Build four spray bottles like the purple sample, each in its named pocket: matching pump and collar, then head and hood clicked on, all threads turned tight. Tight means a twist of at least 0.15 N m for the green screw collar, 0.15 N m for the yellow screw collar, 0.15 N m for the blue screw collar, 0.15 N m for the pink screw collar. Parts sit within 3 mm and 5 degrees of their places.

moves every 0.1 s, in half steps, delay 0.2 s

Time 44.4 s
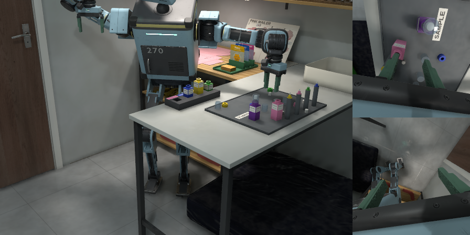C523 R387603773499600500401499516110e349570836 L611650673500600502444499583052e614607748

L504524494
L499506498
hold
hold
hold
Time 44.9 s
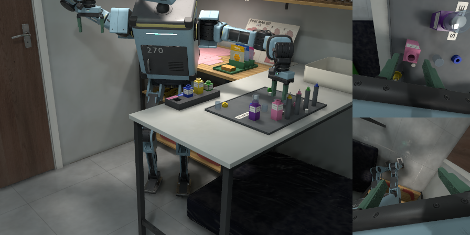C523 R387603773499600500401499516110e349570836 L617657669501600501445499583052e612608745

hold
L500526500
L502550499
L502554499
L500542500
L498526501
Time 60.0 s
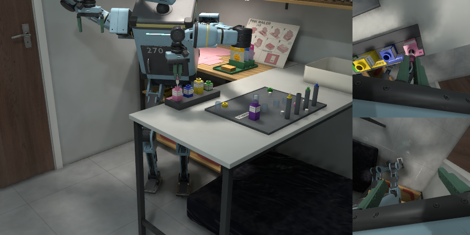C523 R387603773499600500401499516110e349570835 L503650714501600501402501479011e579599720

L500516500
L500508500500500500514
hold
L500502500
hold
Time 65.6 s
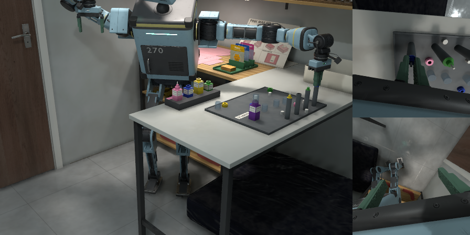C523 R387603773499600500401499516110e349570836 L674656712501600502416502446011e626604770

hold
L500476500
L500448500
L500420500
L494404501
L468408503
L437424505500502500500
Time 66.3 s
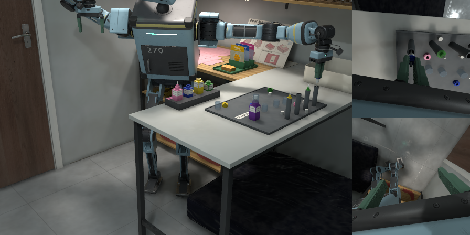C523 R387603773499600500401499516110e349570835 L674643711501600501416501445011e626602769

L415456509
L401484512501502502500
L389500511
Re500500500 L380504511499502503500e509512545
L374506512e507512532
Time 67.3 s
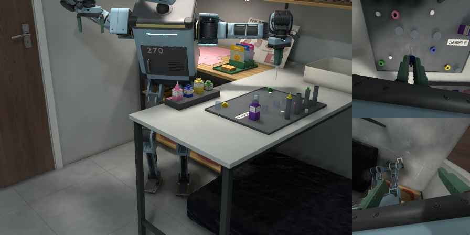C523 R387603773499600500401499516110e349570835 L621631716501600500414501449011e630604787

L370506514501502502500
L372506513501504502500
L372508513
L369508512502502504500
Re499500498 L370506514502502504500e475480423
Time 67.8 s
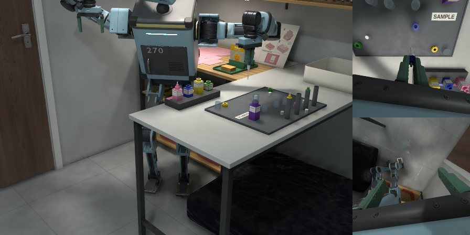C523 R387603773499600500401499516110e349570836 L587632720502600500413502450011e629602780

L370506514501502502500e466476414
L372506513501502502500e456476408
L371508516503504501500e443478399
L370506514e430474396
L373506515501502502500e417474401
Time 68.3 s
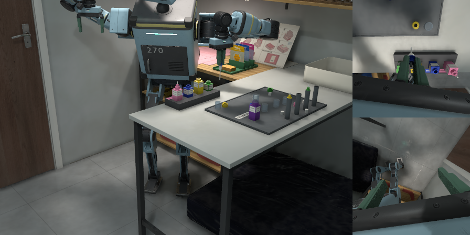C523 R387603773499600500401499516110e349570835 L553633723501600500412501452011e620597758

L381510513501502502500e416478413
L394516513
L421520508
L451526505
L479522502501502502500
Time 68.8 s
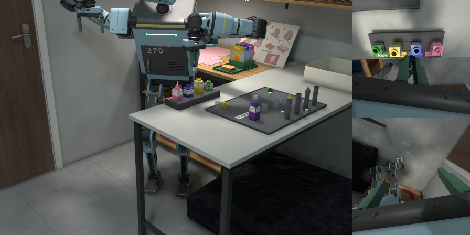C523 R387603773499600500401499516110e349570835 L521636726502600500411501454011e598591733

L494512501
hold
hold
L500502500
L500516500
L501536502
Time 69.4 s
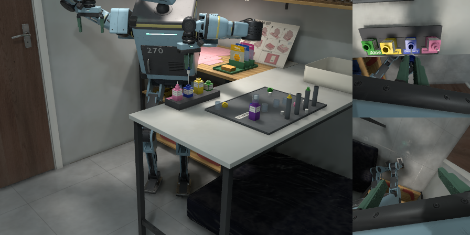C523 R387603773499600500401499516110e349570835 L517640726501600500411501454011e593592728

L501554502
L502564499
L502564499
L500554500
L500540500
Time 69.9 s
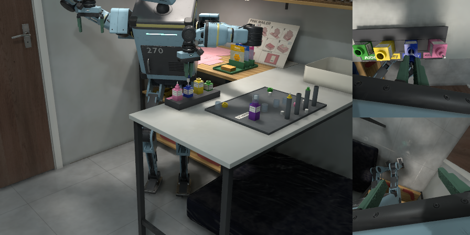C523 R387603773499600500401499516110e349570835 L517652727501600501411501455011e593598728

L500528500e500508500
L500516500
L500508500500500500514
hold
hold
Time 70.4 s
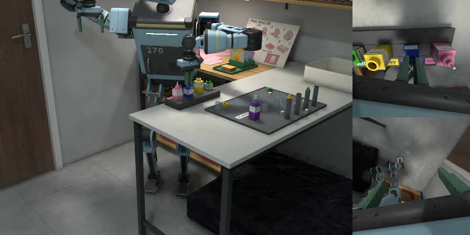C523 R387603773499600500401499516110e349570835 L517661727501600500411501455011e593603727

hold
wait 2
L500476500
L504454498500500500503
L529446486500502500500
L559448470500504500500
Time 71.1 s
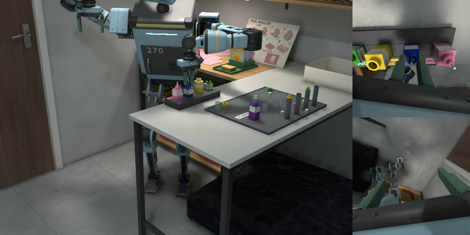C523 R387603773499600500401499516110e349570835 L517659727501600501411501455025e593602728

L586462457500504500500
L603480451500504500500e573496569
L610490447500506500500
L609494445500506500500
L607496446499506498500
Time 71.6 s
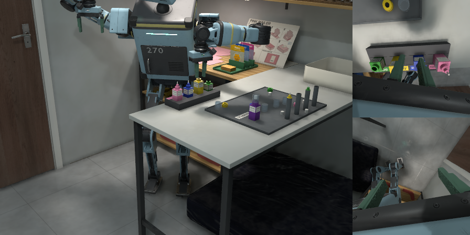C523 R387603773499600500401499516110e349570835 L534648718501600501410501457028e607598740

L607494446499506498500
L609494445499506498500
L608494448499506498500
L606494449500506500500
L607494446500506500500e511498517
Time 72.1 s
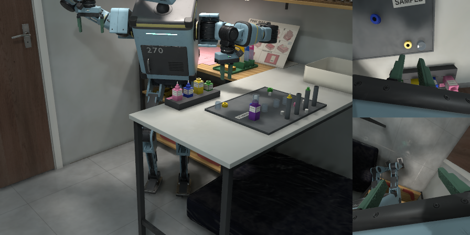C523 R387603773499600500401499516110e348570835 L564646703501600501407501462028e619601755

L607496446499506498500e504494509
L607494446497506499500
L605494445497506499500
L605496445499506498500
L605496445499506498500
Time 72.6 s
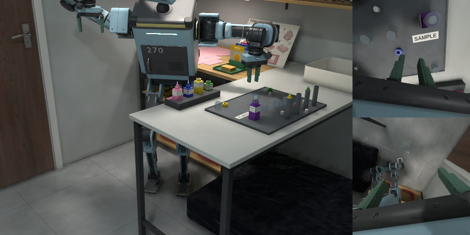C523 R387603773499600500401499516110e348570835 L594645689500600501405501467028e621601759

L605498445499506498500
L596502450499506498500
L581510457
L555518468498502496500
L529524481
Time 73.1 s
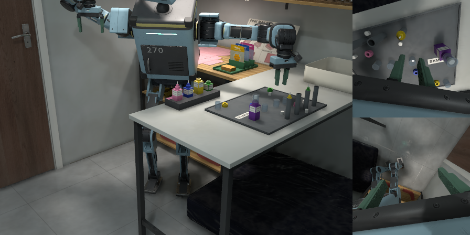C523 R387603773499600500401499516110e348570835 L622644675500600502404500472028e616600750

L511516490499502498500
hold
hold
L497500499
L497504499
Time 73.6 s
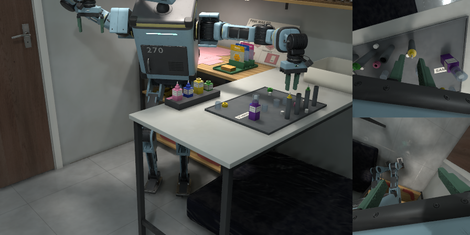C523 R387603773499600500401499516110e348570835 L631648671501600502404501474028e611601744

L497518499
L499534498e502504499
L499538498
L499530498
L500518500
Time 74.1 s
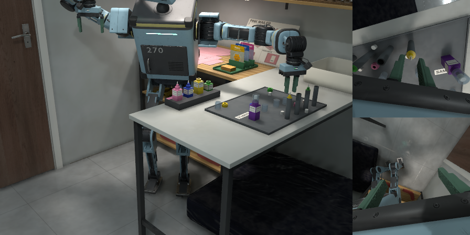C523 R387603773499600500401499516110e348570835 L630652671501600502403501474028e612601744

L500510500
hold
hold
L500500500500500500480
hold
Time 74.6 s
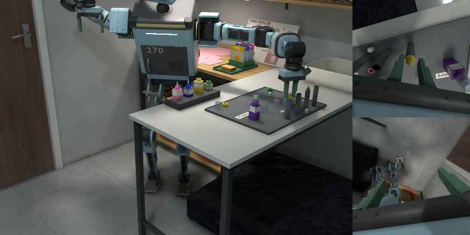C523 R387603773499600500401499516110e349570835 L630657671501600501403501474028e612603744

hold
hold
L500500500
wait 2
L500476500
L500450500
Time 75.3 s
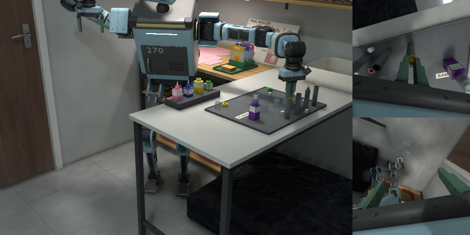C523 R387603773499600500401499516110e349570835 L630657671501600501403501474011e612603744

L500420500
L498402501
L491390504
L479396511
L454426523
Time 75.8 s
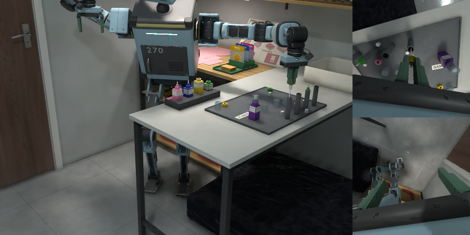C523 R387603773499600500401499516110e349570835 L630638671501600501404501474011e611597743

L430460535
L416480542
L403488547
L392492552
L389494556e516498528
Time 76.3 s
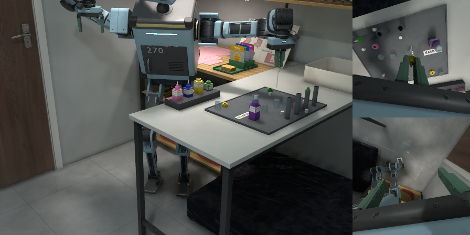C523 R387603773499600500401499516110e349570835 L613623679502600501404502474011e615593749

L387494557e510498515
L387492555e503500505
L388494554e495494494
L388494554
L387492555
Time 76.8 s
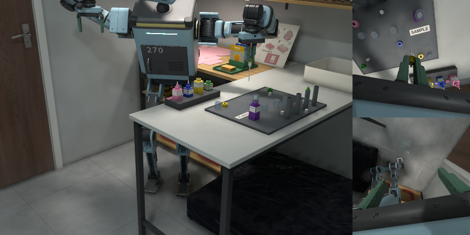C523 R387603773499600500401499516110e348570835 L584620693502600500404502474011e618594755

L387492557
L386494558
L387494555e467476461
L387494555e458468456
L387494555
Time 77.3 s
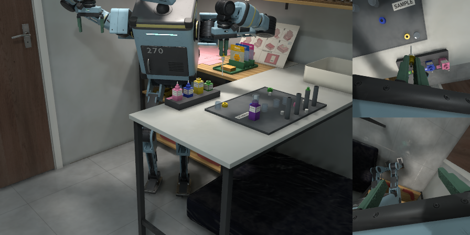C523 R387603773499600500401499516110e349570835 L554618708502600500404502474011e613591748

L390498553
L402502549
L421510540
L446518527
L470518515
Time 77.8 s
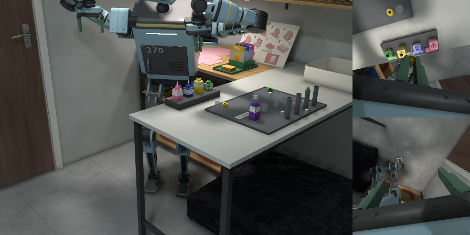C523 R387603773499600500401499516110e349570835 L526617721502600500404502474011e599582736

L487510506
hold
hold
B500500501
B500501509
B499503525
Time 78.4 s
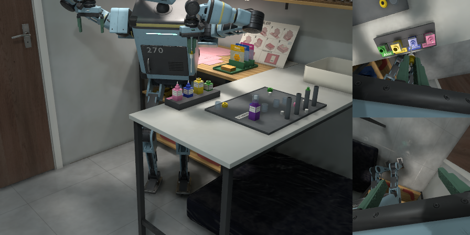C523 R387603773499600500401499516110e349570835 L520620724501600500404501474011e594582731

B499506543
B499508554
B499508556
B498507551
B499505538
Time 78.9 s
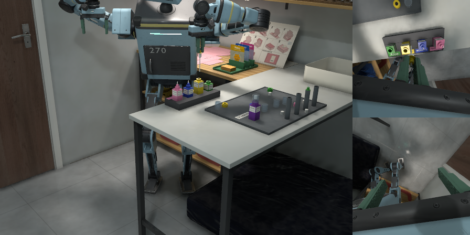C523 R396603762499600500400499505110e350570820 L534620729501600500407501463011e606582744

B500503519
hold
hold
hold
hold
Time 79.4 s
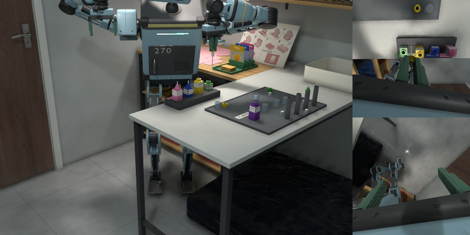C523 R407603751499600500400499493110e355570804 L547620735501600500412501452011e617582759

hold
hold
hold
L488490504
L477484507
L457502513500502500500
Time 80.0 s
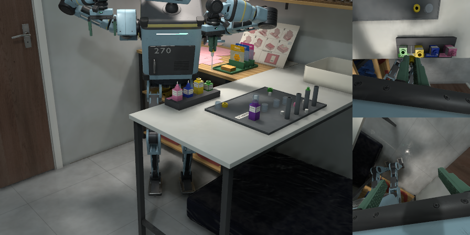C523 R406603752499600499400499493110e354570804 L547620734501600500412501452011e617582758

L441526516
L441542516500502500500
L451546514
L469542509500502500500
L487532505
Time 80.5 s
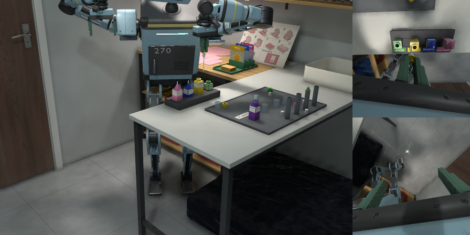C523 R406603752499600499400499493110e354570804 L535623738502600500412501453011e609580751

L496518500
hold
L500500500
hold
L500502500
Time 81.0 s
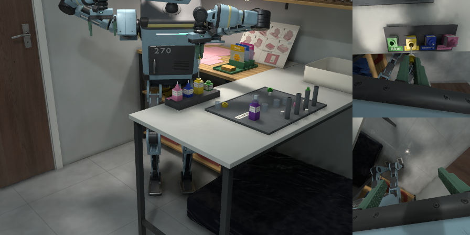C523 R406603752499600499400499493110e354570804 L531630739501600500411501454011e606583748

L500518500
L502538499499500503500
L502564499e508532498
L500582500500500500500e505538493
L500584500e502540490
L500574500
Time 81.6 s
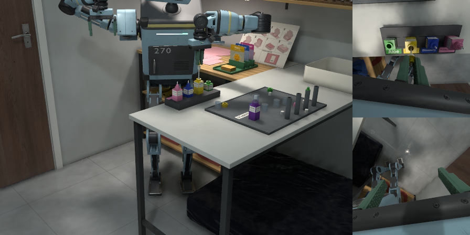C523 R406603752499600499400499493110e354570804 L531640739500600500411500454011e607587747

L500554500
L500532500
L500516500
L500508500500500500514
L500504500
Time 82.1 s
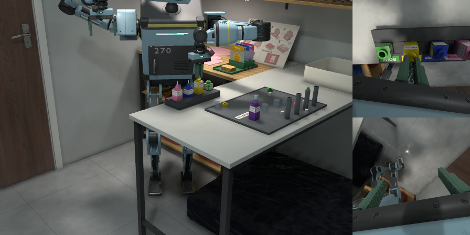C523 R406603752499600499400499493110e354570804 L531655739501600500411500454011e607596746

hold
hold
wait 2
L500476500
L504454500500500500503
L529446492
